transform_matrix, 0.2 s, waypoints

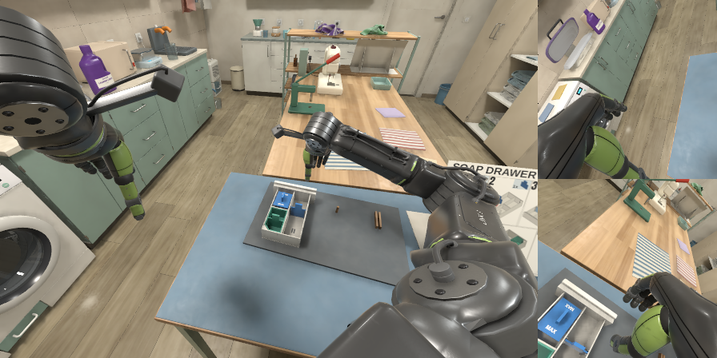R 472 -453 195, 0 0 -100, 66 -75 0, 50, tips 15 14 125, 21 79 125, 4 79 125, -12 80 121, -27 82 109. L 427 -6 387, 0 0 -100, -100 0 0, 96, tips 15 12 123, 21 -106 124, 4 -106 125, -13 -107 122, -28 -104 102. Base. Camera 93 -49 628, 63 -42 -66, -55 -83 0
right matrix: 0.747 0.664 -0.002 0.472 0.665 -0.747 0.004 -0.453 0.001 -0.005 -1.000 0.195; gripper: 0.050; thumb: 0.015 0.014 0.125; index: 0.021 0.079 0.125; middle: 0.004 0.079 0.125; ring: -0.012 0.080 0.121; little: -0.027 0.082 0.109
left matrix: 0.001 -1.000 -0.001 0.427 -1.000 -0.001 0.001 -0.006 -0.001 0.001 -1.000 0.387; gripper: 0.096; thumb: 0.015 0.012 0.123; index: 0.021 -0.106 0.124; middle: 0.004 -0.106 0.125; ring: -0.013 -0.107 0.122; little: -0.028 -0.104 0.102
base: 0.000 0.000 0.000

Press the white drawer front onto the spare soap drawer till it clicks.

done
